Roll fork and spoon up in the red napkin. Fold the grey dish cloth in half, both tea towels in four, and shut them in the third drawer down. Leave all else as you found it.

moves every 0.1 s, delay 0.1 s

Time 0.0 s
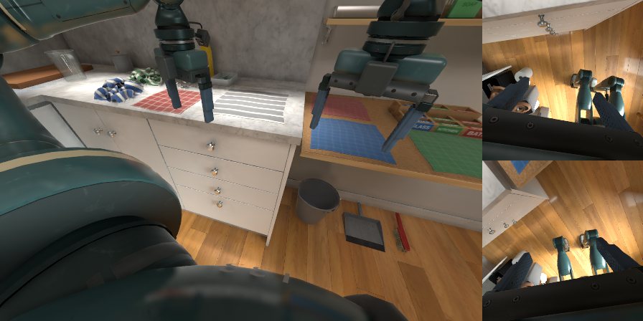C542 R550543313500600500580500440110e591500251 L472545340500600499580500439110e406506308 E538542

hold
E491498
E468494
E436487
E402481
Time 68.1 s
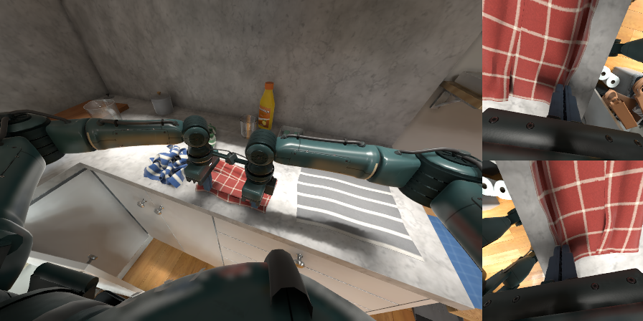C543 R512607316500600500535500594002e585551295 L475607331500600500465500406002e404543307 E512542

R503485508499500500500 L504483508499500501500
R504485510498500500500 L504483510
R505484513498500501500 L505481512499500500500
R506484515498500501500 L505481514498500501500
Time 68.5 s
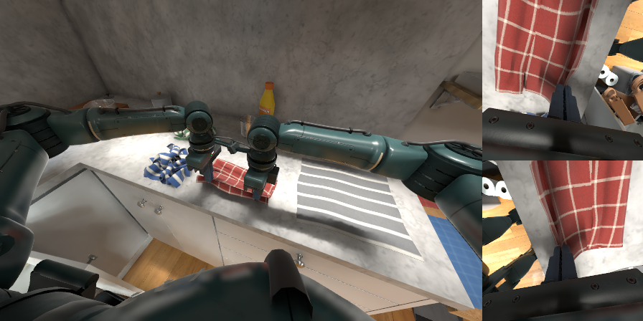C543 R513600320500600499535501594002e585548296 L476599335499600499465499406002e406540309 E512542

R508485518 L507482516498500501500
R508487520499500501500 L508486518498500501500
R508492521498500501500 L508491520498500501500
R508496521497500501500 L508495521498500501500
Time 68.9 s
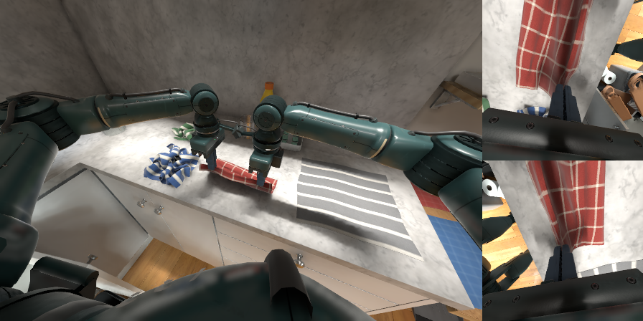C543 R516594327499600496535504594002e585545296 L479592342498600496465495407002e412537312 E512542

R508500522497500501500 L509499522497500501500e521497509
R509502523497501501500 L510501523497500501500e525497510
R509504522497500501500 L510502523497500502500
R508505521497500501500 L509503522497500502500
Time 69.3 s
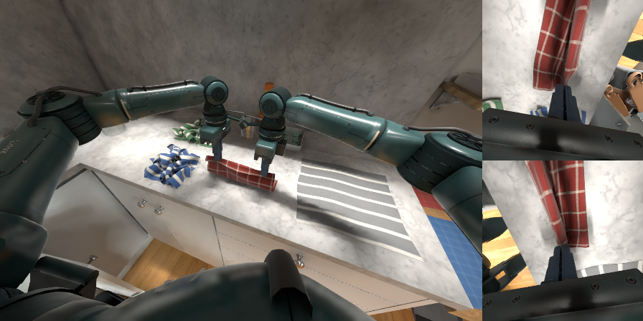C543 R519594337497600491535509593002e582544297 L483592351497600491465491407002e421537316 E512542

R508506520497500501500 L508503520497499501500
R507507518497500501500 L507504518498499501500
R507508516498500501500 L506507516498500501500
R506509514498500501500 L505510515498500501500
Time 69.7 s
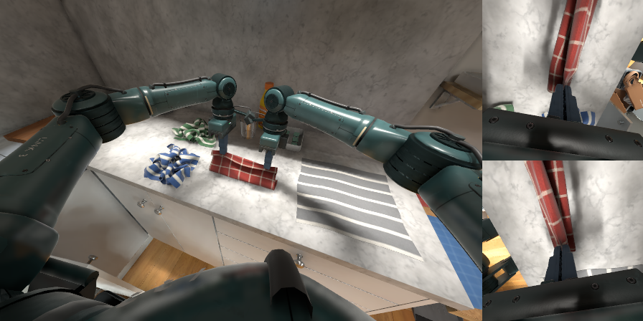C543 R522596345496599486535515593002e577545298 L486593360495599486466485407002e431538319 E512542

R505511513498500501500 L504513513498500501500
R504513512498500501500 L504514512498500501500
R504515511 L504515511
R505515509499500501500 L504516509499500501500
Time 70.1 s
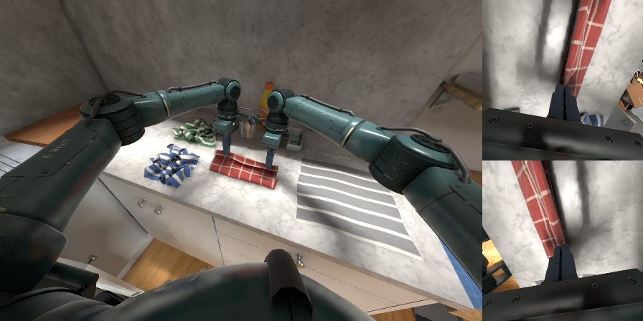C543 R524600351494598483535518592002e571547299 L488598366493598483466482408002e440540320 E512542

R504515508498500501500 L503516509499500501500
R503514507 L503515508499500501500
R501510504499500500500 L501510505
hold
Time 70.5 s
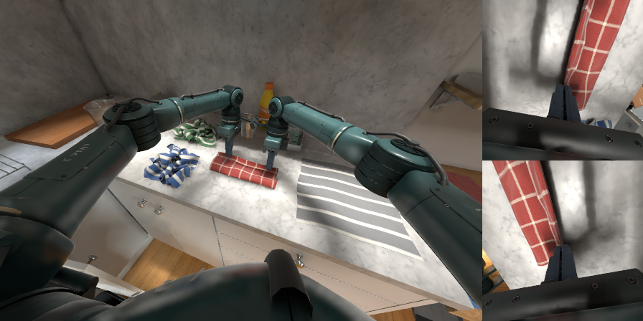C543 R526607355493598481534521592002e566550299 L490604369492598481466479408002e447544321 E512542

L500500500500500500500
hold
hold
R501500502 L501501501
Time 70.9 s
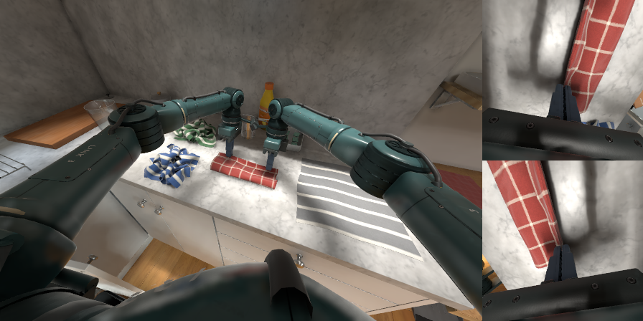C543 R526608355493598480534521592002e565550299 L490605370492598481466479408002e448545321 E512542

R501500503 L501501503
R502501505 L502502504
R503501506 L502502505499500500500
R502501505 L502502505
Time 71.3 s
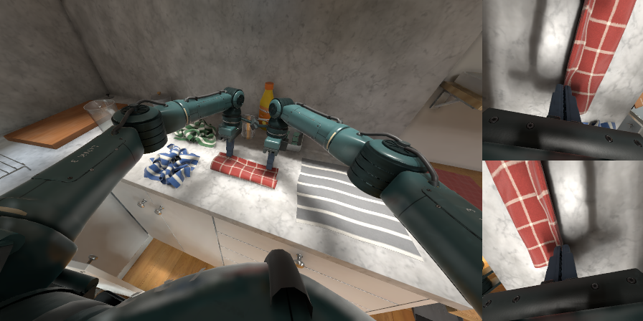C543 R527608356493598480534521591002e563550299 L490606371492598481466479408002e450545321 E512542

R501501504 L502501504
hold
R500500501
hold
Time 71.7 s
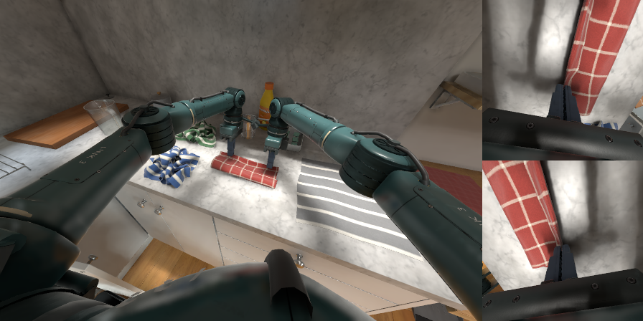C543 R527608358493598480534521592002e559549299 L491606372492598480466478409002e455546321 E512542

hold
hold
R500500500500500500518 L500500500500500500518
hold
hold
